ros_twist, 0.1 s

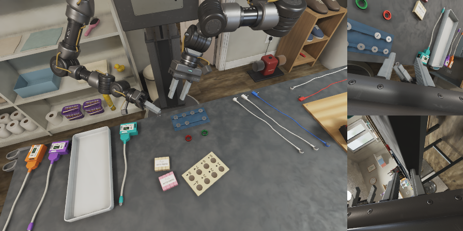R 452 -81 852, 60 75 -28, -37 -4 -93, 25. L 504 10 984, 39 -46 -80, 15 -82 55, 42. Camera 973 -19 1479, -61 1 -79, 14 99 -10

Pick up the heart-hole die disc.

right_twist: {linear: {x: 0.000, y: 0.000, z: 0.000}, angular: {x: 0.00, y: 0.00, z: 0.00}}
right_gripper: {position: 0.000}
left_twist: {linear: {x: 0.000, y: 0.000, z: 0.000}, angular: {x: 0.00, y: 0.00, z: 0.00}}
left_gripper: {position: 0.042}
